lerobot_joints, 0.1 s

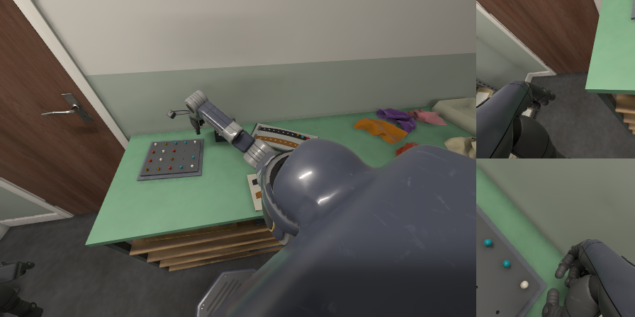R joints 42 61 -47 62 25 -74 27, 652 -412 91, -1 0 -100, 89 -45 -1, 7, tips 18 31 106, 18 63 108, 6 43 74, -10 40 66, -21 39 59. L joints 60 54 -67 124 40 -98 38, 442 220 150, 0 0 -100, -100 0 0, 96, tips 15 12 123, 21 -106 124, 4 -106 125, -13 -107 122, -28 -104 102. Torso joints 559. Base. Head -50 48. Camera 85 -60 598, 43 -51 -75, -76 -65 0
{"right_j1.pos": 41.8, "right_j2.pos": 60.7, "right_j3.pos": -47.3, "right_j4.pos": 61.5, "right_j5.pos": 25.2, "right_j6.pos": -74.1, "right_j7.pos": 27.4, "right_grip.pos": 8, "right_thumb_x.pos": 18.0, "right_thumb_y.pos": 31.0, "right_thumb_z.pos": 106.4, "right_index_x.pos": 17.7, "right_index_y.pos": 63.1, "right_index_z.pos": 107.9, "right_middle_x.pos": 6.1, "right_middle_y.pos": 43.2, "right_middle_z.pos": 73.5, "right_ring_x.pos": -9.6, "right_ring_y.pos": 40.0, "right_ring_z.pos": 66.3, "right_little_x.pos": -21.4, "right_little_y.pos": 39.3, "right_little_z.pos": 59.4, "left_j1.pos": 60.4, "left_j2.pos": 53.7, "left_j3.pos": -67.5, "left_j4.pos": 123.9, "left_j5.pos": 39.7, "left_j6.pos": -98.3, "left_j7.pos": 37.7, "left_grip.pos": 100, "left_thumb_x.pos": 15.0, "left_thumb_y.pos": 12.0, "left_thumb_z.pos": 123.1, "left_index_x.pos": 21.1, "left_index_y.pos": -105.7, "left_index_z.pos": 124.2, "left_middle_x.pos": 4.0, "left_middle_y.pos": -106.2, "left_middle_z.pos": 125.3, "left_ring_x.pos": -12.5, "left_ring_y.pos": -106.9, "left_ring_z.pos": 121.5, "left_little_x.pos": -28.1, "left_little_y.pos": -104.4, "left_little_z.pos": 102.2, "t1.pos": 558.8, "forward.pos": 0.0, "left.pos": 0.0, "turn_left.pos": 0.0, "pan.pos": -49.7, "tilt.pos": 48.2}

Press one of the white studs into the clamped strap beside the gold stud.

{"right_j1.pos": 38.7, "right_j2.pos": 58.6, "right_j3.pos": -47.8, "right_j4.pos": 57.0, "right_j5.pos": 23.1, "right_j6.pos": -68.5, "right_j7.pos": 28.8, "right_grip.pos": 8, "right_thumb_x.pos": 17.9, "right_thumb_y.pos": 31.0, "right_thumb_z.pos": 106.4, "right_index_x.pos": 17.5, "right_index_y.pos": 62.8, "right_index_z.pos": 107.7, "right_middle_x.pos": 6.0, "right_middle_y.pos": 43.4, "right_middle_z.pos": 73.9, "right_ring_x.pos": -9.6, "right_ring_y.pos": 40.1, "right_ring_z.pos": 65.5, "right_little_x.pos": -21.1, "right_little_y.pos": 39.1, "right_little_z.pos": 58.9, "left_j1.pos": 60.4, "left_j2.pos": 53.7, "left_j3.pos": -67.4, "left_j4.pos": 124.0, "left_j5.pos": 39.7, "left_j6.pos": -98.4, "left_j7.pos": 37.8, "left_grip.pos": 100, "left_thumb_x.pos": 15.0, "left_thumb_y.pos": 12.0, "left_thumb_z.pos": 123.1, "left_index_x.pos": 21.1, "left_index_y.pos": -105.7, "left_index_z.pos": 124.2, "left_middle_x.pos": 4.0, "left_middle_y.pos": -106.2, "left_middle_z.pos": 125.3, "left_ring_x.pos": -12.5, "left_ring_y.pos": -106.9, "left_ring_z.pos": 121.5, "left_little_x.pos": -28.1, "left_little_y.pos": -104.4, "left_little_z.pos": 102.2, "t1.pos": 558.8, "forward.pos": -0.2, "left.pos": 0.0, "turn_left.pos": 0.0, "pan.pos": -49.6, "tilt.pos": 48.2}
